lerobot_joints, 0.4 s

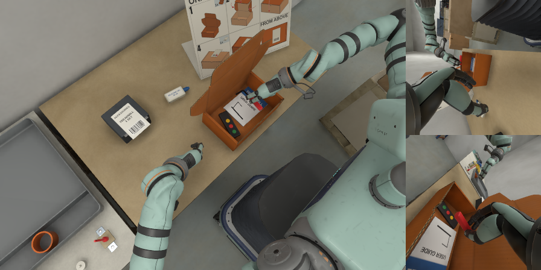R joints 72 77 -67 136 69 -43 22, 430 -106 126, 32 8 -94, 26 95 17, 9, tips 13 30 103, 18 51 105, 3 51 104. L joints 35 78 -19 129 116 -63 -48, 437 197 152, 51 -12 -85, 24 97 0, 49, tips 13 -8 104, 17 -70 105, 4 -70 105. Torso joints 187. Base. Camera 284 319 858, 21 -27 -94, -69 -73 5
{"right_j1.pos": 72.4, "right_j2.pos": 76.9, "right_j3.pos": -67.1, "right_j4.pos": 136.4, "right_j5.pos": 69.4, "right_j6.pos": -43.2, "right_j7.pos": 22.1, "right_grip.pos": 11, "right_thumb_x.pos": 13.0, "right_thumb_y.pos": 30.0, "right_thumb_z.pos": 102.8, "right_index_x.pos": 18.4, "right_index_y.pos": 51.0, "right_index_z.pos": 104.7, "right_middle_x.pos": 3.4, "right_middle_y.pos": 51.2, "right_middle_z.pos": 104.4, "left_j1.pos": 35.5, "left_j2.pos": 77.8, "left_j3.pos": -18.9, "left_j4.pos": 128.9, "left_j5.pos": 115.6, "left_j6.pos": -63.4, "left_j7.pos": -48.0, "left_grip.pos": 61, "left_thumb_x.pos": 12.8, "left_thumb_y.pos": -8.4, "left_thumb_z.pos": 104.3, "left_index_x.pos": 17.2, "left_index_y.pos": -70.3, "left_index_z.pos": 105.4, "left_middle_x.pos": 3.6, "left_middle_y.pos": -69.8, "left_middle_z.pos": 105.1, "t1.pos": 187.2, "forward.pos": 0.0, "left.pos": 0.0, "turn_left.pos": 0.0}

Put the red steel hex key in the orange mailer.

{"right_j1.pos": 73.0, "right_j2.pos": 71.5, "right_j3.pos": -67.2, "right_j4.pos": 135.3, "right_j5.pos": 66.9, "right_j6.pos": -46.6, "right_j7.pos": 25.7, "right_grip.pos": 0, "right_thumb_x.pos": 14.1, "right_thumb_y.pos": 40.0, "right_thumb_z.pos": 99.5, "right_index_x.pos": 17.5, "right_index_y.pos": 41.3, "right_index_z.pos": 101.3, "right_middle_x.pos": 3.6, "right_middle_y.pos": 49.3, "right_middle_z.pos": 103.1, "left_j1.pos": 35.3, "left_j2.pos": 77.8, "left_j3.pos": -18.9, "left_j4.pos": 128.9, "left_j5.pos": 115.7, "left_j6.pos": -63.3, "left_j7.pos": -48.1, "left_grip.pos": 61, "left_thumb_x.pos": 12.8, "left_thumb_y.pos": -8.7, "left_thumb_z.pos": 104.3, "left_index_x.pos": 17.2, "left_index_y.pos": -70.2, "left_index_z.pos": 105.4, "left_middle_x.pos": 3.7, "left_middle_y.pos": -69.4, "left_middle_z.pos": 105.1, "t1.pos": 187.2, "forward.pos": 0.0, "left.pos": -0.1, "turn_left.pos": 0.0}
